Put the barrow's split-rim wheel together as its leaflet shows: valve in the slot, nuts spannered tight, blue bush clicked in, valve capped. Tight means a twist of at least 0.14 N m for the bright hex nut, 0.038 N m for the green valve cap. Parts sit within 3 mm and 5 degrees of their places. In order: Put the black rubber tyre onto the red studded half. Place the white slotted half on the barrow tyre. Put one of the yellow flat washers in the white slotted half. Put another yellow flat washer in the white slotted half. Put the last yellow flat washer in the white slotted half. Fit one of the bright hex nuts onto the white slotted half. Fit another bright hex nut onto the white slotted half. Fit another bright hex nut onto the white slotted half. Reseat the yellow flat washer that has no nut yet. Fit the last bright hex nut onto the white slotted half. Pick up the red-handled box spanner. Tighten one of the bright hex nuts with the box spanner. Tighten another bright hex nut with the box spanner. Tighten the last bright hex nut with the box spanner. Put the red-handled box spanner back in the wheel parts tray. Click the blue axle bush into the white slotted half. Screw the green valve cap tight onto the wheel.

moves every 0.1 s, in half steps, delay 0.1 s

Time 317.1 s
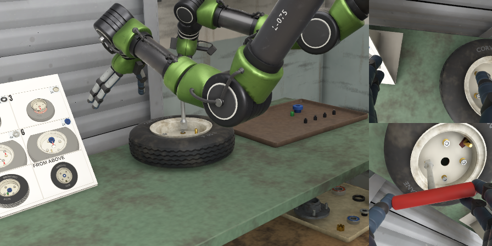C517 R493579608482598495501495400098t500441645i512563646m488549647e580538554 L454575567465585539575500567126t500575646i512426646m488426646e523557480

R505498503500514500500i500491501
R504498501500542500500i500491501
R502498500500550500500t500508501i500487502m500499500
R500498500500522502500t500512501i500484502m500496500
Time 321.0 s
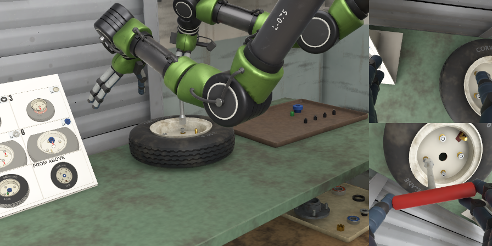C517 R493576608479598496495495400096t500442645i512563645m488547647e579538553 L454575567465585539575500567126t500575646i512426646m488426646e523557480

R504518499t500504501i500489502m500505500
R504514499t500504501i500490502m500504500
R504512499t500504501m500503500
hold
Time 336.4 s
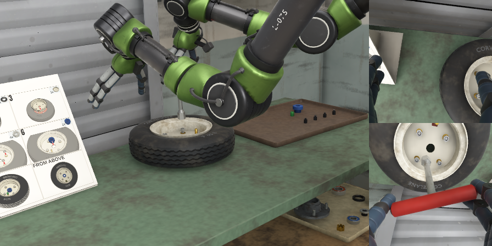C517 R492572601473596511446494416098t500442645i512562646m488551647e576537548 L454575567465585539575500567126t500575646i512426646m488426646e523557480

R510504510499482506500t500505501i500490502m500503500
R517510521498464511500t500504501i500491502m500504500
R517520531498450511500t500504501i500491501
R511524534498444509500t500504501i500492501
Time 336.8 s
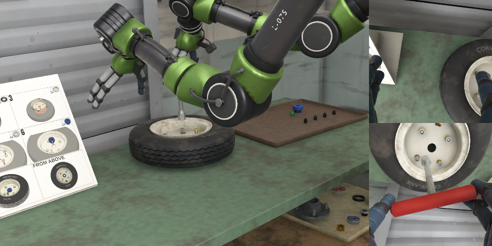C517 R493573602470595507455492411100t500441645i512562646m488553647e578539549 L454575567465585540575500567126t500575646i512426646m488426646e523557480

R507526535499446504500t500507501i500488501m500498500
R505528532500450502500t500510501i500485502m500495500
R503524522500466502500t500511501
R502522512500480502500i500487502
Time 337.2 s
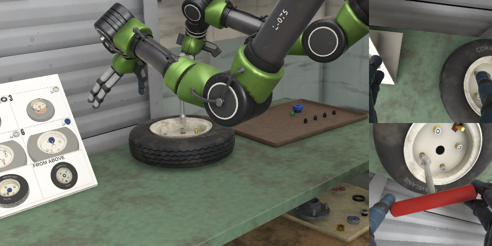C517 R493578608467594496483491402098t500441645i512562646m488552647e583543552 L454575567465585539575500567126t500575646i512426646m488426646e523557480

Rt500508501i500488502m500501500
R504506499t500506501i500489502m500503500
Rt500504501i500490502m500504500
Rm500504500
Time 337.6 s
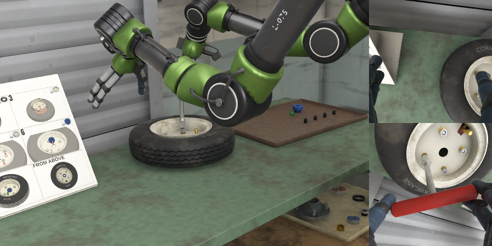C517 R493580608467594494489490401098t500442645i512563646m488552647e584543553 L454575567465585539575500567126t500575646i512426646m488426646e523557480

Rt500503501i500491501
Rt500505501i500489501m500499500
R502498500t500509501i500486501m500496500
R500500500t500514501i500483501m500493500
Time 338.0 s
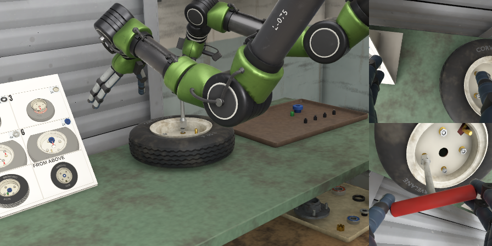C517 R493580608467594495489490401100t500440645i512562646m488554647e585543553 L454575567465585539575500567126t500575646i512426646m488426646e523557480

R500502500t500515501i500483502m500493500
R500504500t500512501i500486502m500497500
R502504500t500508501i500487502m500502500
R502506500t500506501i500488502m500505500
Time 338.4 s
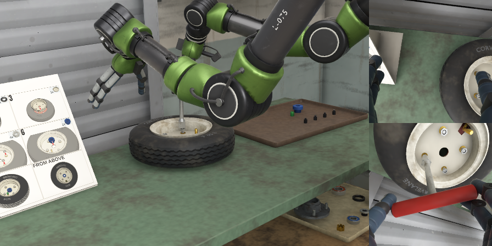C517 R493581609467594495489490401096t500443645i512563646m488548647e584543553 L454575567465585539575500567126t500575646i512426646m488426646e523557480

R504506499t500504501i500489502m500506500
R504506499i500490502
R504504499t500503500i500491501
Rt500504501i500490502m500500499
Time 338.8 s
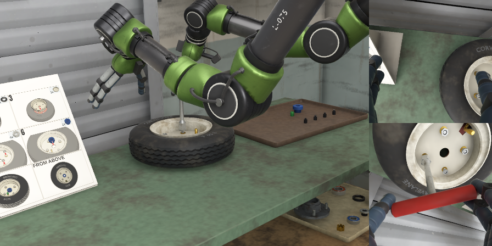C517 R493582609467594495489490401100t500441645i512563646m488554647e584543553 L454575567465585539575500567126t500575646i512426646m488426646e523557480

Rt500508501i500486502m500497500
Ri500487501
Rt500508501i500489501
Rt500507501m500499500
R504500499t500504501i500493501m500501500
R504504499t500501500i500497501
R504508497t500499500i500501500
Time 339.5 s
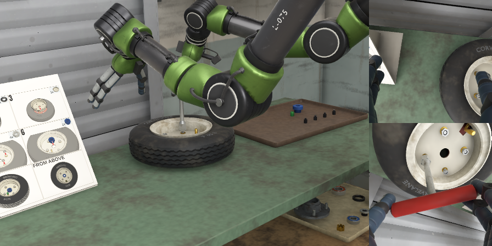C517 R493582609467594495489490401099t500441645i512562646m488552647e585543553 L454575567465585539575500567126t500575646i512426646m488426646e523557480

Rt500498500i500502500m500502500
R502498500t500497500i500503500m500504500
R502472500500504500500t500496500i500504500m500505500
R506450499496514499500t500489500i500510500m500516500
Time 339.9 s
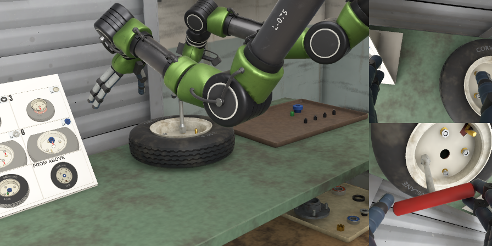C517 R493584609467594495489490401103t500439645i512565646m488553647e585544553 L454575567465585539575500567126t500575646i512426646m488426646e523557480

R513448493487546495500i500506501m500515500
R522462489476582493500i500502501m500512499
R530474488469610490500t500498500
R535484493468622492500
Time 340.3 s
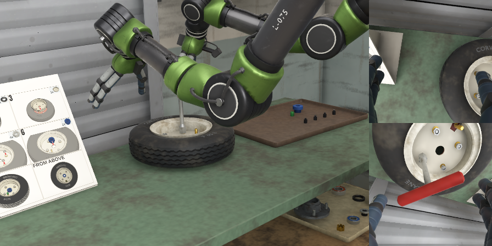C517 R494577608468594495470485406126t500428645i512573646m488569647e582540554 L454575567464585539575500567126t500575646i512426646m488426646e523557480

R538488498473622510500
R540492504482618530500
R541496510486614552500
R538498515485610564500
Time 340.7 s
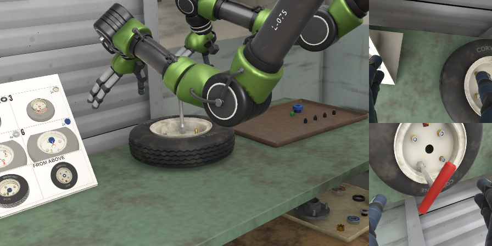C517 R499575607463593504420470447126t500428645i512571647m488570647e580538555 L454575567465585539575500567126t500575646i512426646m488426646e523557480

R531500522477610566500
R524502528464610561500
R515502532449608551500
R509502535440608543500
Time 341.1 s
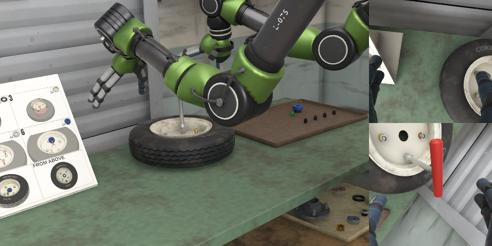C517 R503575611441577524421439503126t500428645i512571647m488570646e591549554 L454575567465585540575500567126t500575646i512426646m488426646e523557480

R503500536430606527500
R499500535424604510500
R494498532420600490500
R494496530421598474500
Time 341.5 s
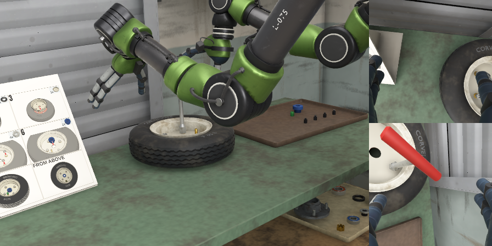C517 R503575617444577532454439565126t500428645i512571647m488570646e592546560 L454575567464585539575500567126t500575646i512426646m488426646e523557480

R493494526428594468500
R493494526438590468500
R493496524448596478500 L524498507497500496500
R493496526461608490500 L564498523490500490500
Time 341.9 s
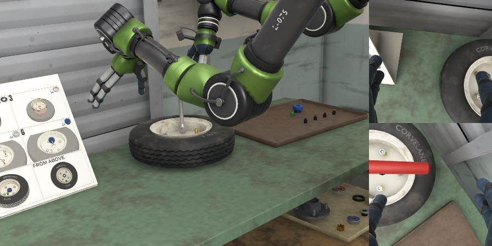C517 R502576622471594519492478597126t500428645i512571647m488570646e583527572 L454575567464585539574500567126t500575646i512426646m488426646e523557480

R491496526472620502500 L602498538483500485500
R490496529481626508500 L624498548477500480500
R490496522488608511500 L632498566473500477500
R495498513492570510500 L635498590465500469500
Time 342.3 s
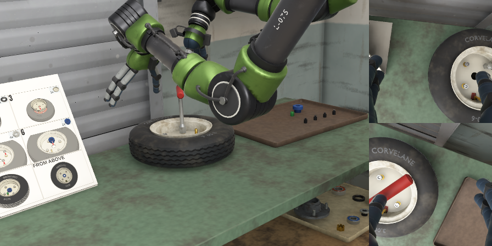C517 R500575626485598514551495586126t500428645i512571647m488570646e583523575 L466575572470590533574500567126t500575646i512426646m488426646e526557484

R499514504497534507500 L615514592467500470500
R500544502 L577540564477500478500
R523556503 L517552525
R557542511 L458540494
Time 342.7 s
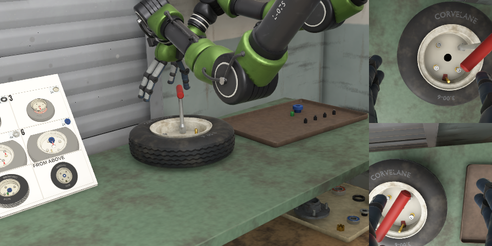C517 R499577628486598515574500567126t500428645i512571647m488570646e585528573 L485578585484597517574500567126t500575646i512426646m488426646e528551496

R585518505 L422518488
R594504489 L413504504
R580500463 L424500528
R563500442 L442498553
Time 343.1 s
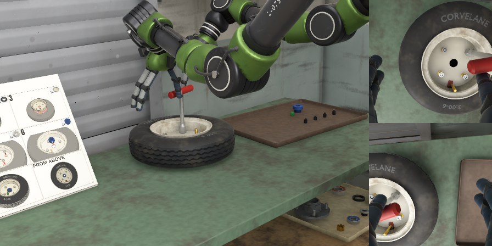C517 R509583629486598516575500567126t500428645i512571647m488570646e592538571 L476583585487598516574500567126t500575646i512426646m488426646e523547498

R538500427500500498500 L465498569
R513500418t500501501 L490496578
R500490441 L505488554
R498474488 L508472507
